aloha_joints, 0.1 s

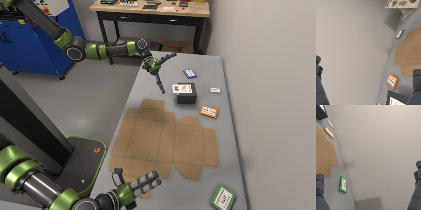R joints 18 29 52 62 -65 -67, 779 -242 214, 80 58 15, 5 -32 95, 126, tips 0 -101 128, 12 101 129, -12 101 129. L joints 18 23 71 53 -74 -50, 753 232 245, 82 -57 5, -16 -31 -94, 126, tips 0 102 128, 12 -101 129, -12 -101 129. Torso joints 767. Base. Camera 803 -412 753, -11 65 -75, 99 17 0
[0.312, 0.396, 1.241, 0.921, -1.300, -0.866, 1.00, 0.000, 0.102, 0.128, 0.012, -0.101, 0.129, -0.012, -0.101, 0.129, 0.321, 0.507, 0.907, 1.078, -1.134, -1.174, 1.00, 0.000, -0.101, 0.128, 0.012, 0.101, 0.129, -0.012, 0.101, 0.129, 0.767, 0.000, 0.000, 0.000]

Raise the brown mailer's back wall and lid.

[0.312, 0.395, 1.235, 0.921, -1.296, -0.872, 1.00, 0.000, 0.103, 0.126, 0.012, -0.103, 0.128, -0.012, -0.103, 0.128, 0.322, 0.509, 0.894, 1.082, -1.129, -1.185, 1.00, 0.000, -0.103, 0.127, 0.012, 0.102, 0.128, -0.012, 0.102, 0.128, 0.742, 0.000, 0.000, 0.000]
